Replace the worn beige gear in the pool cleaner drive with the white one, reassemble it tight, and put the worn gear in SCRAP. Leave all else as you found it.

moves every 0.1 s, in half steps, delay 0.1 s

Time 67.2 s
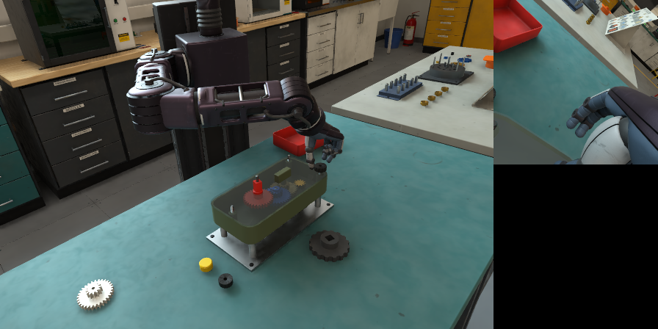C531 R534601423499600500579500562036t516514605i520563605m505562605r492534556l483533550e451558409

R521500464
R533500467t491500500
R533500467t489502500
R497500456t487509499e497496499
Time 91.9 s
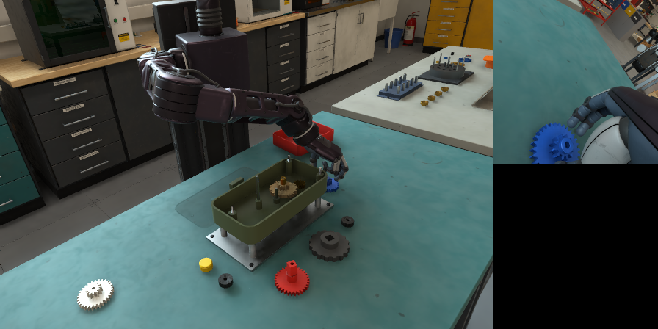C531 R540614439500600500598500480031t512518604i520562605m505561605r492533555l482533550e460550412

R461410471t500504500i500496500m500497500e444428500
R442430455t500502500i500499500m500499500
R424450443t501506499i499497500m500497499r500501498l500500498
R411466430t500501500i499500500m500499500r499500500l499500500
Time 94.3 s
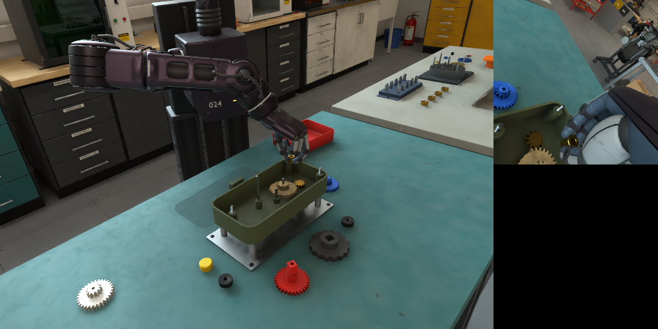C531 R523593417500600501594501465005t512530604i521548605m505548605r492533551l482533546e437535411

R626530521499544498500
R613540520497540499500e635520527
R597554518497536499500t502510497r500501498l500501498e618530531
R575572514499528498500e595550525
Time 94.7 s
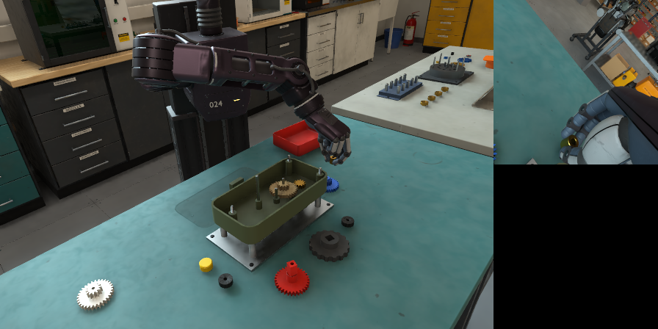C531 R543599421499600500582501443005t512530604i521548605m505548605r492533550l482533545e464539416

R553588510499520498500e563584510
R528596505e535612498
R511596502499504498500i498494498r499501499l500501499e512622492
R501572502e497594495
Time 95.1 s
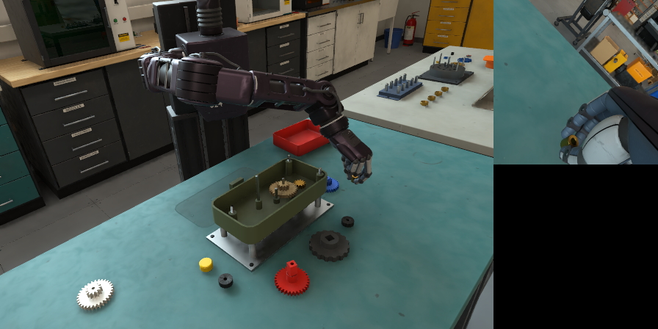C531 R553617422499600500575501434005t513530604i521548605m505548605r492534548l482534543e472558417

R498546501t502507498i499495499m500496499r500501499e493560497
R499522503t500502499i500498499m500499499r501500500e494532499
R499512503t500499500i500501500m500501500r501499501l500499501e501524502
Rt500497500i500503500m500503500e501514502
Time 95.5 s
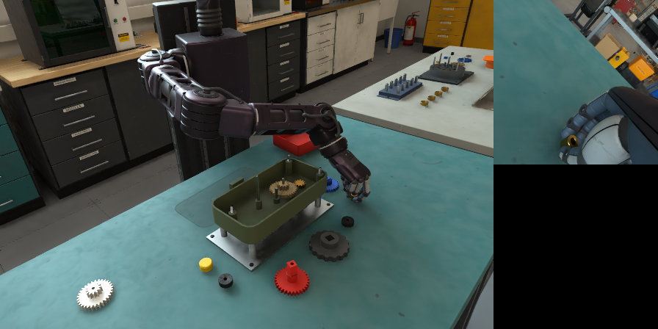C531 R553625422500600500575500434007t512529604i521548605m505549605r492535548l482535543e472567417

Rt500496500i500505500m500505500
Rt500492500i500509500m500508500r499500503l500500502
Rt500494500i500507500m500506500l500499503
Ri499504500
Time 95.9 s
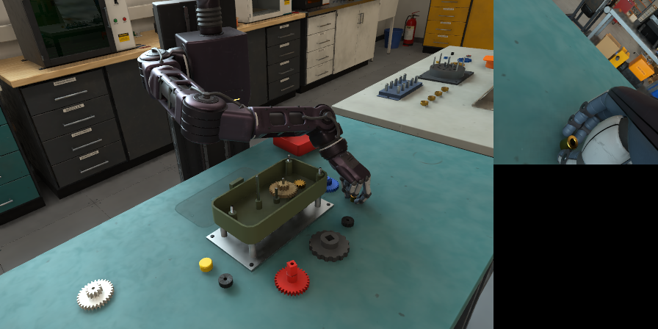C531 R553626422500600500575500434021t512522604i521557605m505556605r492534550l482534545e472568417

Rt500499500r500501503l501499504
Rr500500503
Rr500501503l501500503
R498498501r500500502
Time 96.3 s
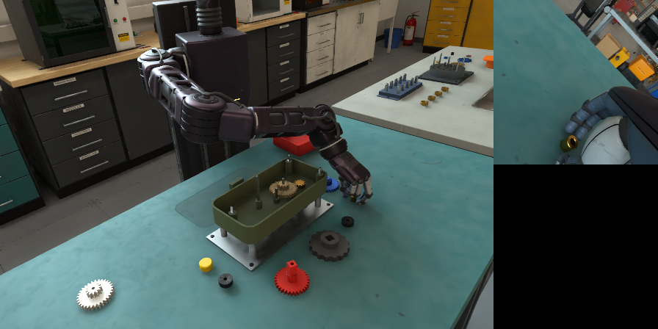C531 R553626422500600500575500434023t512521604i520557605m505557605r492534553l482533549e472568417

Rl500500501
hold
Rr500499501
hold
R501492502
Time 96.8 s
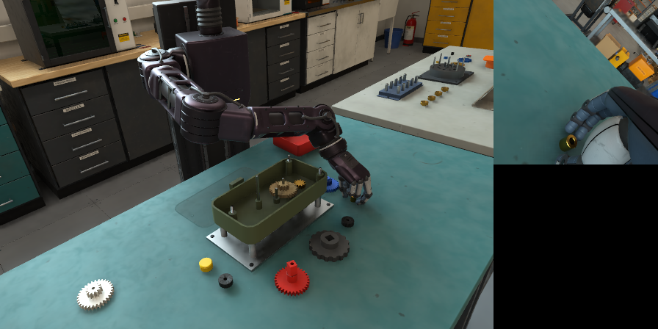C531 R553625422500600500575500434023t512521604i520557605m505557605r492534556l482533550e471568417

R501476502
R496448501t500493500i500507500m500507500
R487418499500496500500
R472404498500490500500
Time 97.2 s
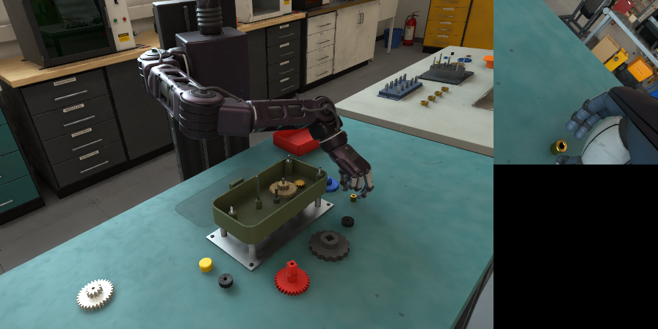C531 R551614422500600500576500435035t512516604i520563605m505563605r492534556l482533550e470563415

R453406496500482500500e443440476
R428422491500476500500e415446471
R406438487501468502500
R391452485501462502500
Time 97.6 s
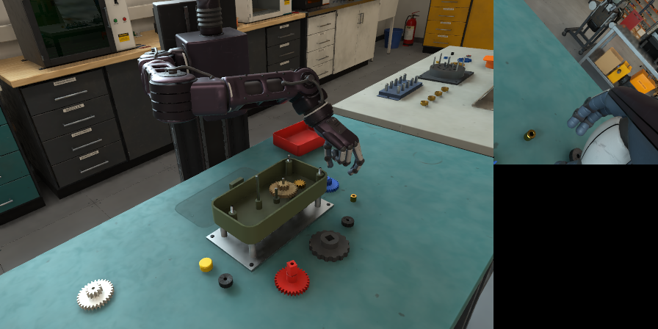C531 R539600420500600500585500447037t512514604i520564605m505564605r492534556l482533550e454552410

R382462484501456502500
R388478485500458500500
R403502486500464500500e385508501
R428532491501474502500
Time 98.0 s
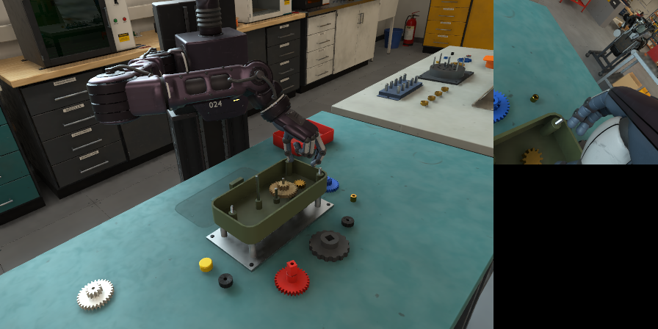C531 R515596416501600499597499474037t512514604i520564605m505564605r492534556l482533550e429552408

R456562496501484502500
R480568499501492502500
R493552500
R498532501t500506500i500495500m500495500
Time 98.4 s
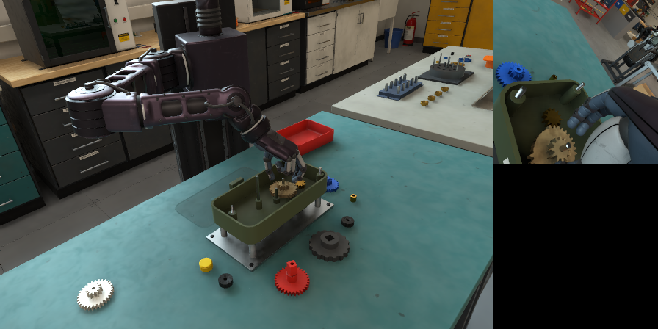C531 R511607415500600500598500480037t512514604i520564605m505564605r492534556l482533550e422559408

R501518502
R501510502i500495500m500495500
Rt500504500i500494500m500495500
Rt500504500i500494500m500495500
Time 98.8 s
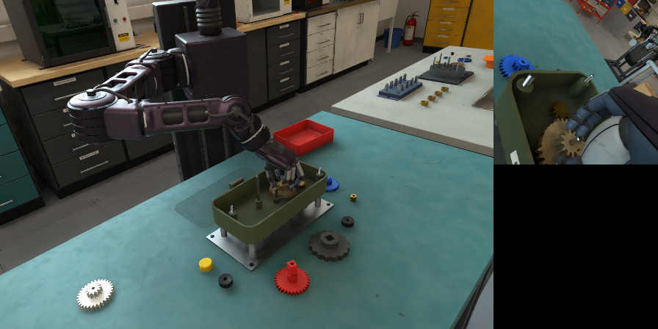C531 R511609415500600500598500479025t512520604i520557606m505558605r492534556l482533550e422560408

Ri500494500m500495500
Rt500501500i500498500m500499500
R499496503t501506499i499496499m500497499r500500499l500500499
R499476503t501512497i499494498m500495498r500500497l500500498
R502452503t501515496i499492497m500493497l501500498
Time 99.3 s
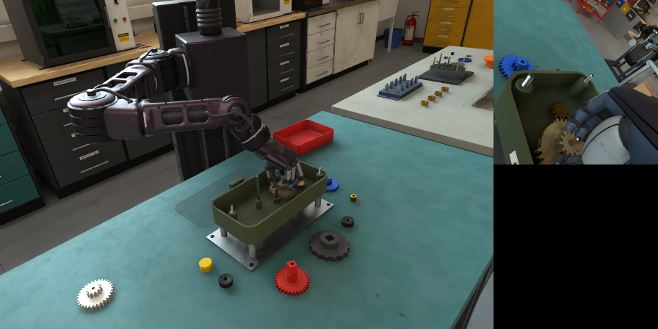C531 R511609415500600500598500479022t513521605i520556606m505557606r492534555l482533549e422560408

R502434503l501500498
R502432506t501515496i499491498m499492497r500500498l501501498e502456503
R505432518500496500500t502514496r500500498e505454504
R512440538500490500500t501510498i499495499m500494498r500500498l500500498
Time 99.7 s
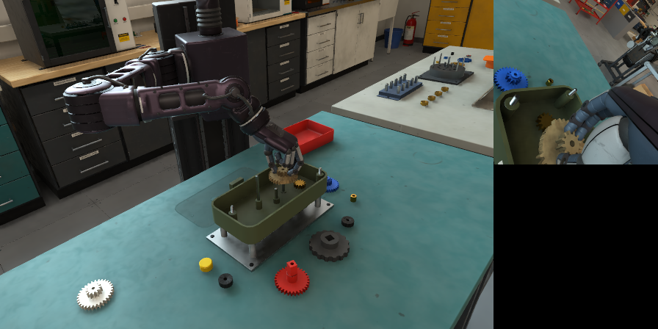C531 R511595416500600500598500480019t512523604i520554605m505555605r492534552l483533547e422551409

R522468575500482500500r500500498l500500498
R532498607500476500500r500500498
R537518628500470500500t502510497r500500498l500500498
R539522631500470500500t502512496i499494498r500501498l500501498
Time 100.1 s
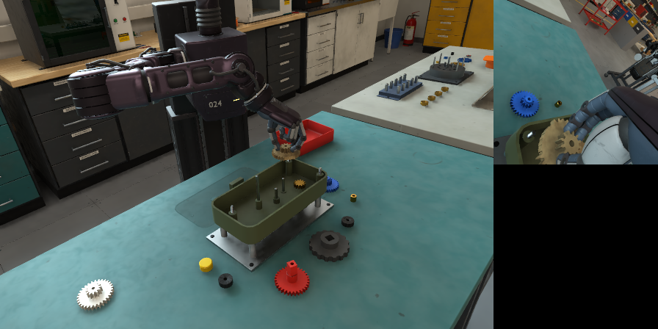C531 R515592432500600500600500492019t512523604i520554605m505555605r492534550l482533545e431549408

R537524632501470502500t502513496i499493498m500494498e593502502
R536524630500470500500t502515496i498492498m500493498e602498510
R536524630500468500500t502514496r499501499l500501499e610504519
R536522630500468500500
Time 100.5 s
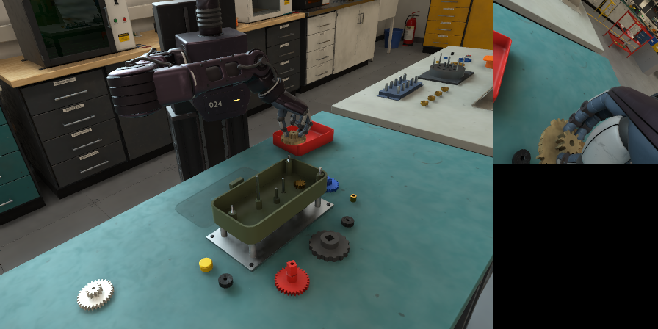C531 R522596458500600499599500514019t512524604i520554605m505555605r492535548l482534543e452549410

R537522632500470500500
R537524632502470499500
R537524632502470499500
R534526624502470499500
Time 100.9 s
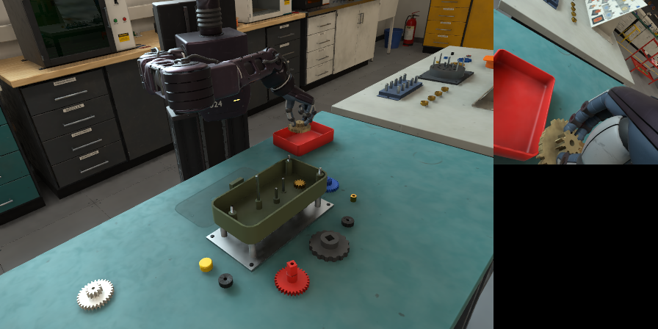C531 R529601484500600500594500534019t513524604i520554606m505555605r491535547l482535542e475552419

R527536596500478500500
R516544559500486500500e547558533
R508532526e519554514
R503512508502498499500t501511497i499493498m500494498r500501499e504530502
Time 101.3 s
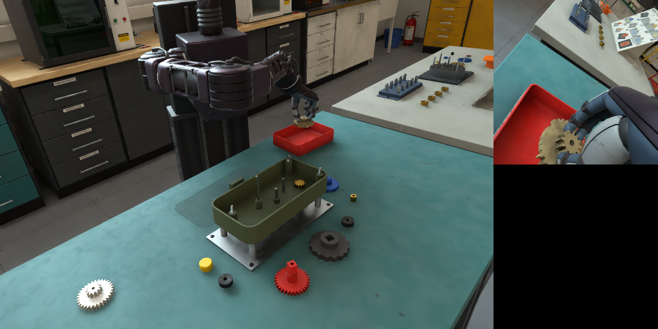C531 R534609501499600500588501547019t513524604i520554606m505555605r491535547l482535542e487561427

R500502500t501509498i499494498m500495498e498502497
Re499498498
hold
hold
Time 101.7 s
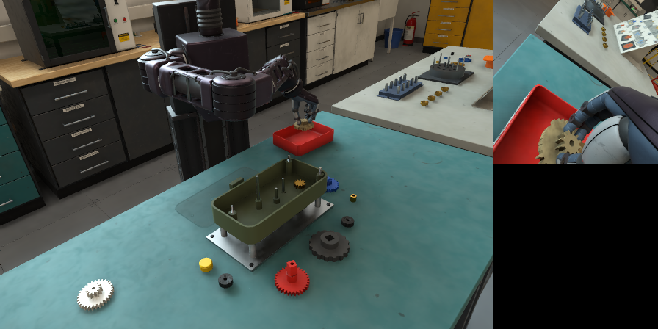C531 R534609501500600500588500547019t512523604i520554605m505555605r491536547l482535542e487561427

hold
hold
R500500500
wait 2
R500526500e496542498
R500550500e492588503
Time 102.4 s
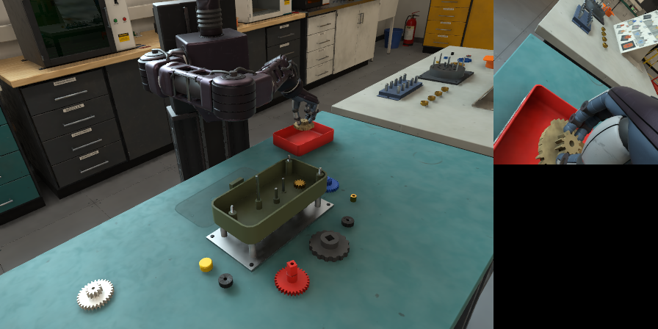C531 R534612501500600500588500547019t512523604i520554605m505555605r491536547l482535542e487564427

R500564500e486606505
R500560500t501508498i499496499m500497499e482600510
R498542501t500503500i500499500m500499500e485572510
R498520501t500499500i500501500m500501500e488544508
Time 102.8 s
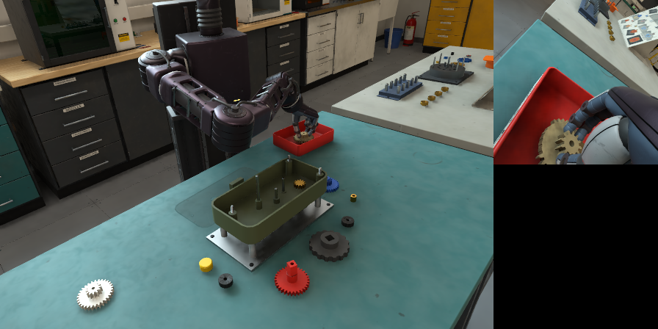C531 R534622501500600500588500547020t512522604i520554605m505555605r491536547l482535542e484583429

R500506500t500497500i500503500m500503500e495518503
Rt500495500i500505500m500505500
Rt500491500i500510500m500509500r500499503l501498502
Ri499510500l500498505
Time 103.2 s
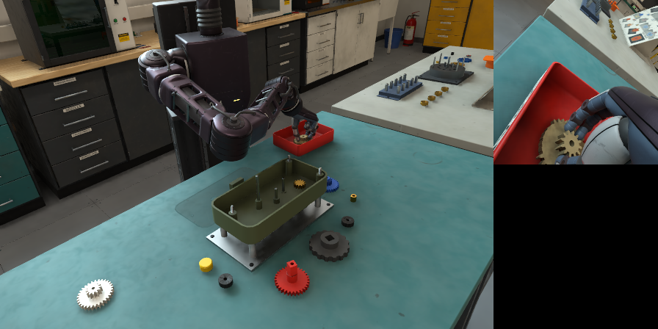C531 R534623501500600500588500547030t512517605i521560605m505560605r491536547l482535543e483585429

Rt500496500i499509499m500504500r500498506l500499503
Rt501500500i499503500r500499503l500499505
Ri500499500
Ri500497500r500500502
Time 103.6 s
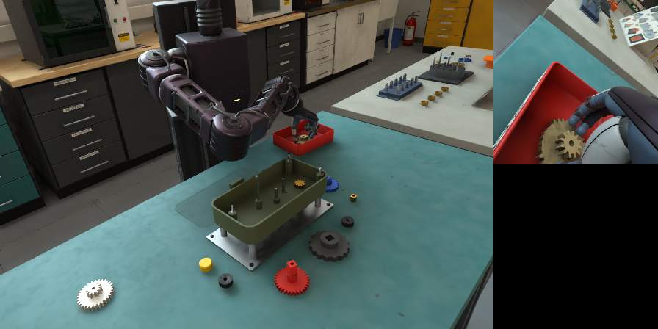C531 R534623501500600500588500547039t513514605i520566605m505564605r491534552l482532549e483585429

R500492500t500501500
R500480500l500500501
R498454497r500500502
R493420490e507416478
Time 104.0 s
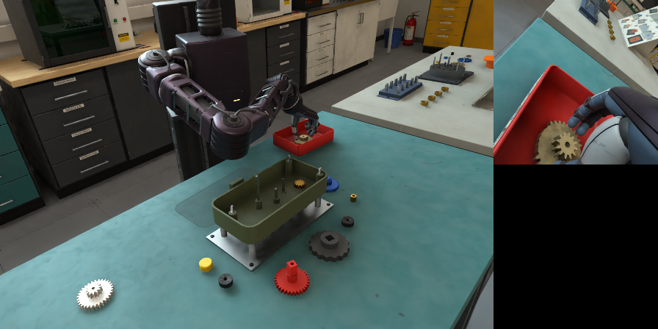C531 R534617500500600500588500547037t513515605i520565605m505564605r491534554l482532550e484583429

R485408471500502500500e493376466
R475416449500504500500e464362452
R462442424500506500500
R451464400500508500500
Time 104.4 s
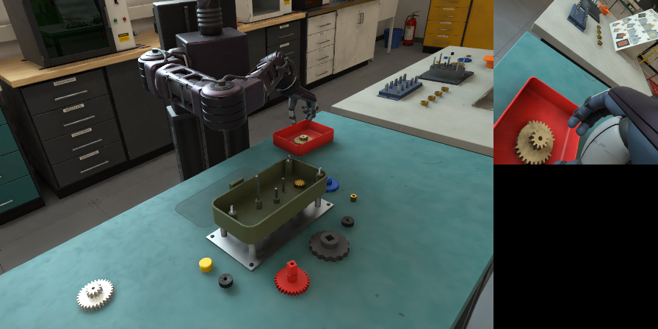C531 R530602491500600500589500545037t513515605i520565605m505564605r491534555l482532550e477560420

R441484383501510502500e372486437
R438494375501510502500
R436498372498510501500
R436498374498510501500
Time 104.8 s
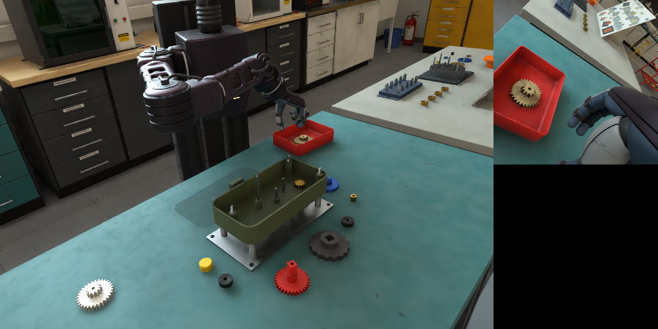C531 R516600463501600500593499538037t513515605i520564605m505564605r491534555l482532550e450558408

R437496373498510501500
R440496374498510501500
R441496375499510503500
R441496375501510502500
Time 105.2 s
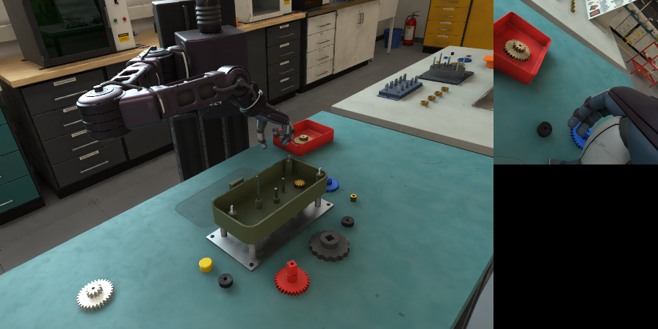C531 R505599441500600500595500532037t513515605i520564605m505564605r491534555l482532550e422559408

R437496376500510500500
R432496379498512501500
R425496387498514501500
R418494394498514501500
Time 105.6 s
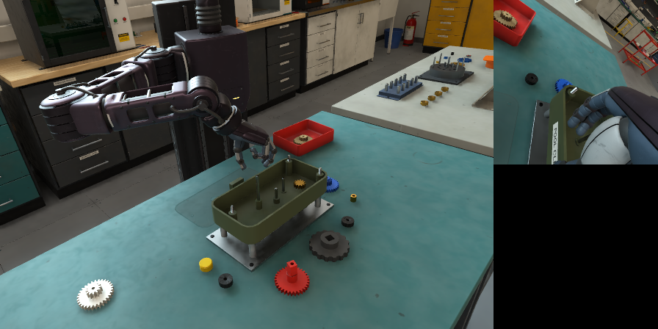C531 R489598414501600501597499523037t513515605i520564605m505564605r491534555l482532550e404561413

R405494400498516501500
R396494409498518501500
R391496415498522501500
R389494416498522501500
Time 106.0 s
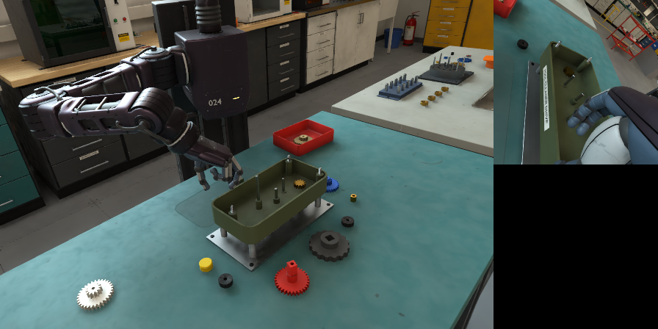C531 R471597397501600500599499512037t513515605i520564605m505564605r491534555l482532550e390562421

R390494418499522503500
R390494418499520503500
R387496417498520501500
R387496417498522501500
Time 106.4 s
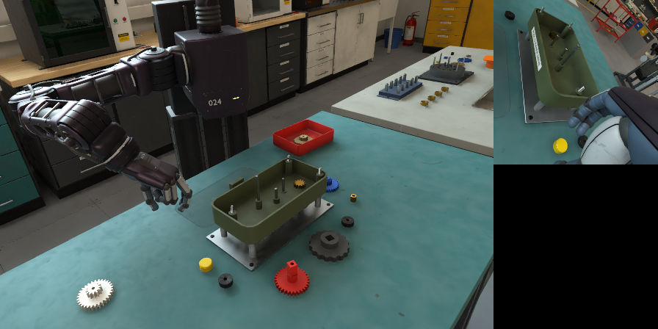C531 R449596380501600500600499498037t513515605i520564605m505564605r491534555l482532550e383562427

R391498419499522503500
R399506424499520503500
R413524433498516501500e509502489
R431548445498514501500e510506490
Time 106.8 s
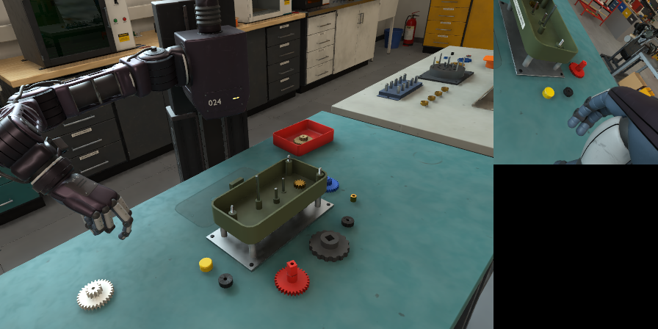C531 R428598364501600500599499484037t513515605i520564605m505564605r491534555l482532550e383562427

R452568462499510503500
R476578480
R493564493
R499534498
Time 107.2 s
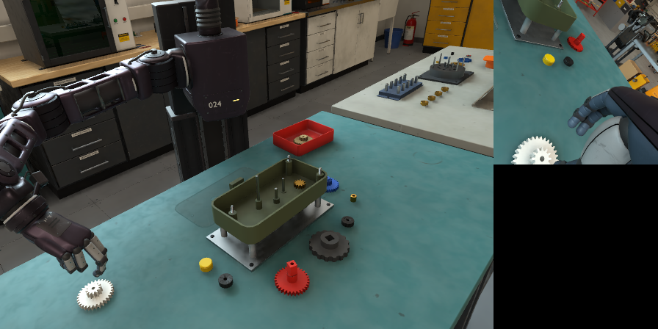C531 R421612359500600501598500480037t513515605i520564605m505564605r491534555l482532550e385566425

hold
hold
hold
hold
hold
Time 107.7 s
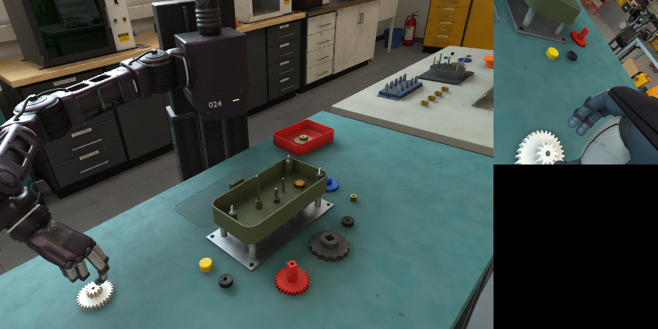C531 R421613359500600500598500480037t513515605i520564605m505564605r491534555l482532550e385566425

R502498503
R503498505
hold
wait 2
R498524504
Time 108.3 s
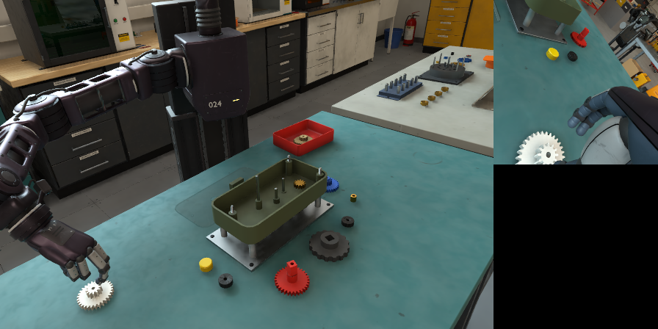C531 R421613359500600500598500480037t513515605i520564605m505564605r491534555l482532550e385566425

R496548508
R496552508
R499536506t500505500i500496500m500495500l501500500
R501520502
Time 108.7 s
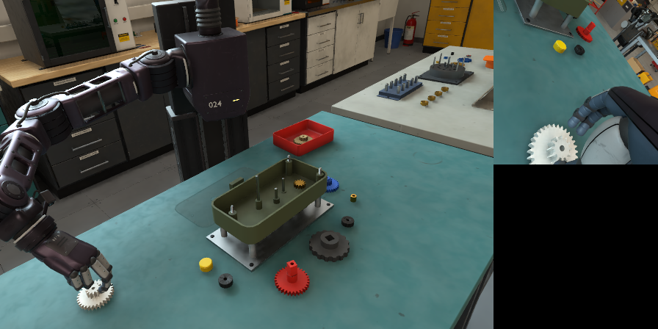C531 R420622360500600500598500480036t513515605i520564605m505564605r491534555l482532550e384570426

R501512502t500505500i500496500m500495500
Rt500505500i500496500m500495500
Rt500504500i500496500m500495500
Rt500505500i500496500m500495500
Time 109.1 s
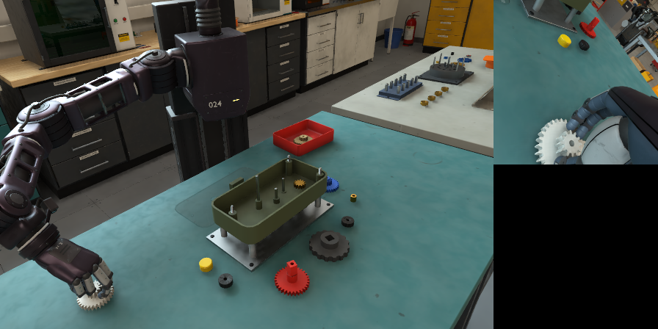C531 R420624360500600500598500480024t513521605i520558605m505557606r492534555l482532550e385570426

Rt500500499i500496501m501500500
Ri500496500
R501494502t500505499i500500499m500497499
R501486502t501510498i500499499m500495498r500500499l500501499
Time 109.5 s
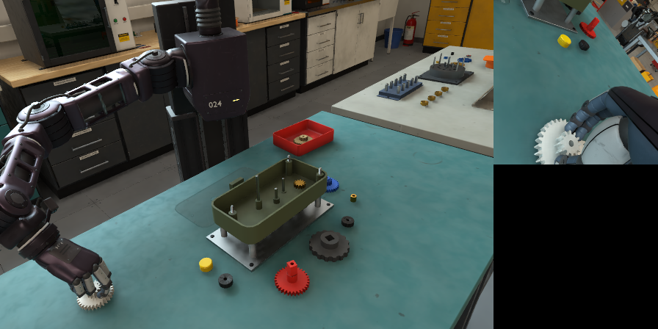C531 R420624360500600500598500480024t513520604i520556606m506557606r492534555l482532550e385570426

R505462504t501514497i500498499m499494498r500500497l500500498
R510430508t501512497i499496499m500494498l501500498
R523410516i499495499l501500498
R540408526t500510498r500500498l501500498
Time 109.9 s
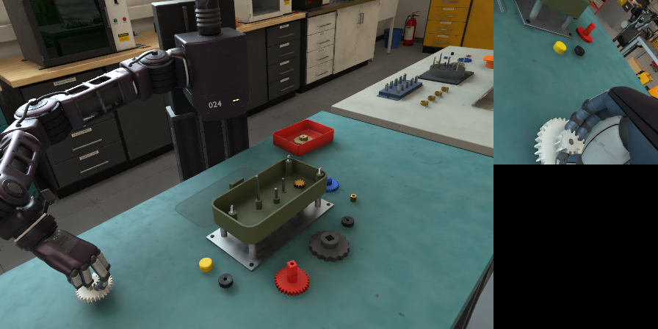C531 R422612361500600500598500480021t513523604i520557605m505557605r492534553l483533548e383566427

R563422539t500508498r500500498l500500498e485470510
R587440552t500510498r500500498l500500498
R603456562t501512497m499493498r500500498l500500498
R611464567r500500498
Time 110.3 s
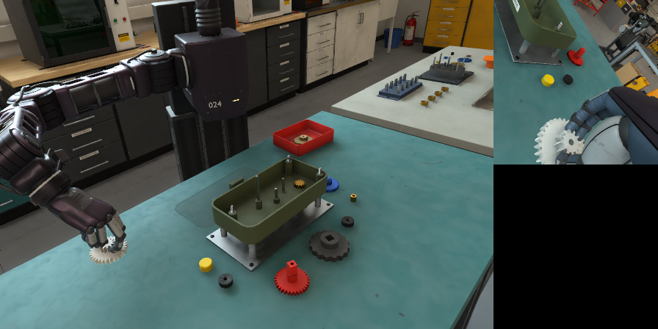C531 R435600369499600500598501480021t513522604i520556605m506556605r492534551l482533546e381562429

R616468571r500501498l500501498
R617470572i499495499
R620470573e531484474
R617470572e541478467
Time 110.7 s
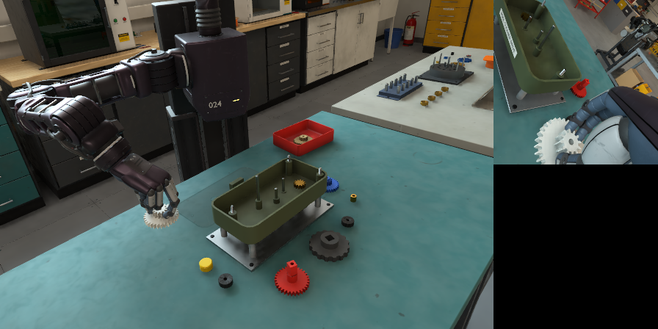C531 R457594383499600500598501480021t513523604i520557605m504556605r492534548l482534544e385560425

R617470572r500501499l500501499
R617472572
R619470571
R616470571
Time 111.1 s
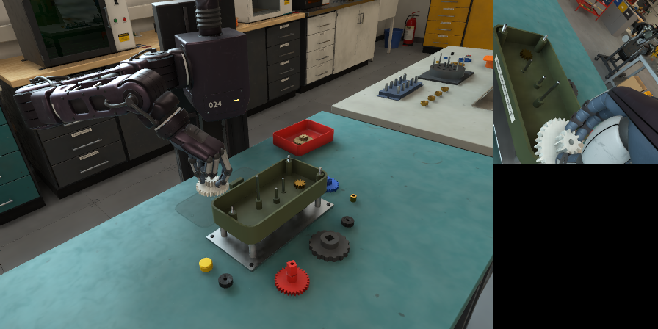C531 R483588399499600500598501480021t513523604i519557605m504556605r492535547l482535543e398555417

R612476568e586470463
R606486566
R590508557
R572534545
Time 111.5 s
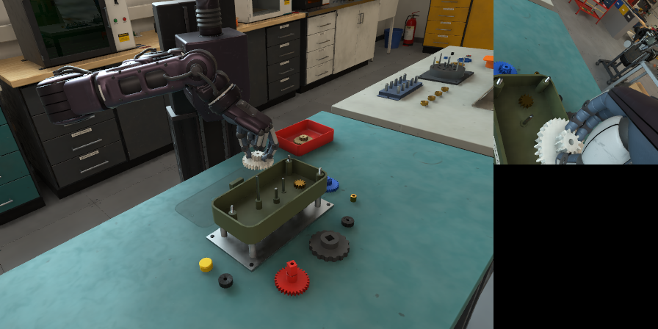C531 R504585411499600500598501480021t513523604i519557605m504556605r492535547l482535543e416551410

R549560532t500511497i500494498r499501499
R527572518
R511562509
R505532504
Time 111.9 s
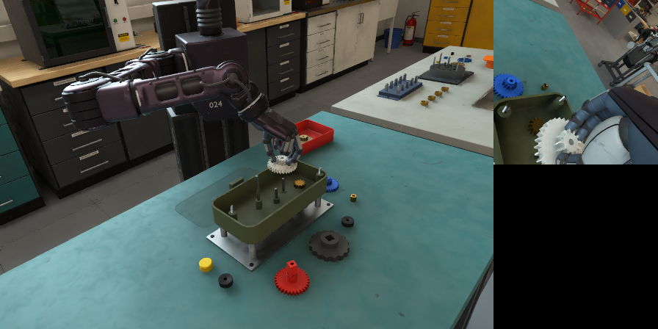C531 R511597415499600500598501480019t512523604i520555605m504555605r491536547l482535543e422557408

R502508503t500509498i499496499m501494498
R502498503499500498500t500507498i499497499m501495498
hold
hold
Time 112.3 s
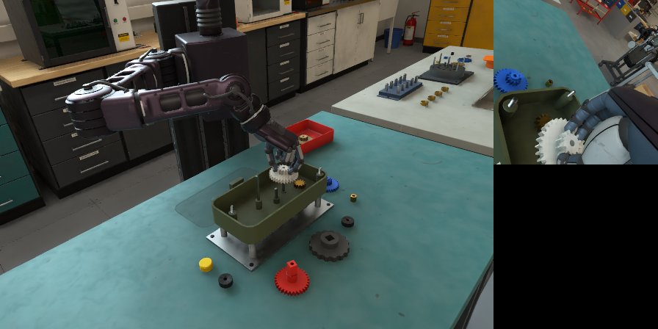C531 R511599415500600500598500480020t512523604i520555604m505555605r491536547l482535542e422558408

R499504503496510501500t501508499i499498500
R501508504491518501500
R502510503493516500500
R502508503
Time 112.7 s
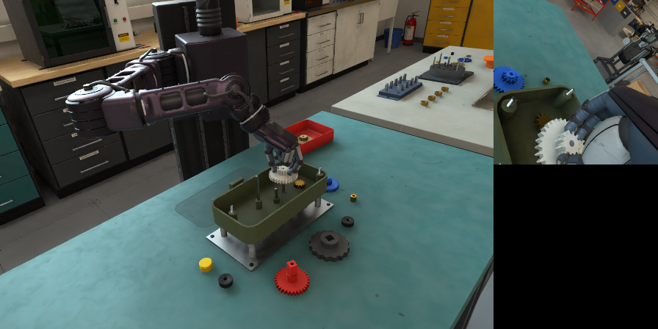C531 R511600416500600497596499473020t512523605i520556605m505555605r491536547l482535542e423558408

R499510503
R499510503
hold
hold
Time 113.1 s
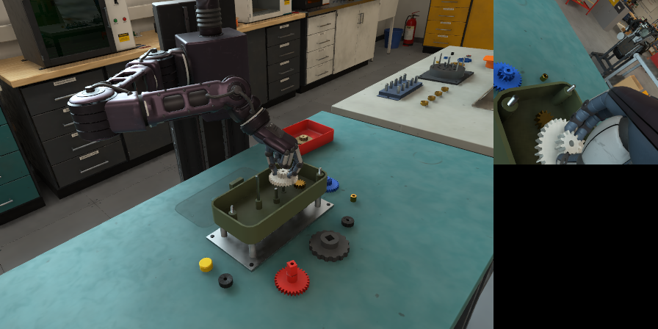C531 R511602416500600496596499471020t512523605i520556605m505555605r491536547l482535542e423559408

hold
R501518502
R501536502e502514499
R501540502
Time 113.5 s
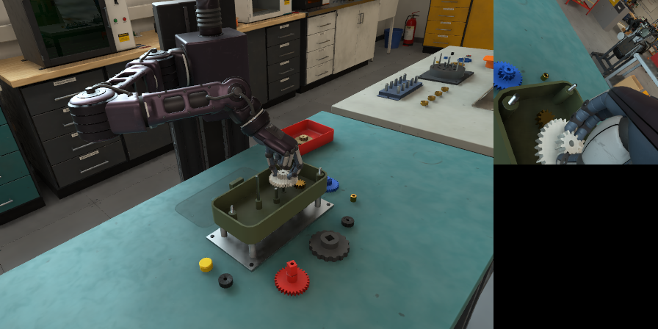C531 R511605416500600496596499471020t512523605i520556605m505555605r491536547l482535542e423561408

R502530503
R502516503
hold
Rt501509498m500496499r500500501
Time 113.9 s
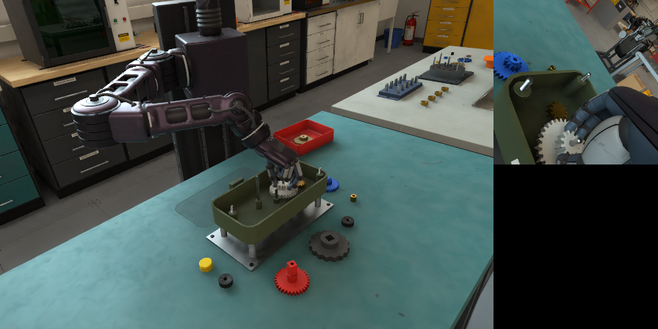C531 R511609416500600496596499471020t512523605i520556605m505555605r491536547l482535542e423563408

hold
hold
Rt501505499i500499500m500498499
R501498502t500499500i500499500m500499500r500500499
R501494502t500498500i500502500m500502500
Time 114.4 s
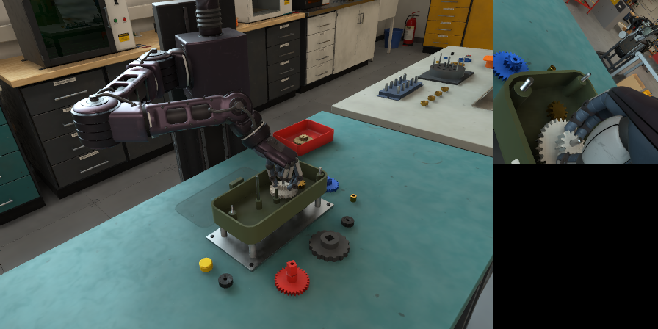C531 R511609416500600496596499471022t512522605i520556605m505556606r491536547l482535543e423563408

R501490502t500496500i500504500m500504500
R501484502t500492500i500509500m500509500r500500501l500500501
R504474502t501500500i500501500m500501500r500499504l500500502
R513452505500502500500i500497500m500498500r500499503l500499502
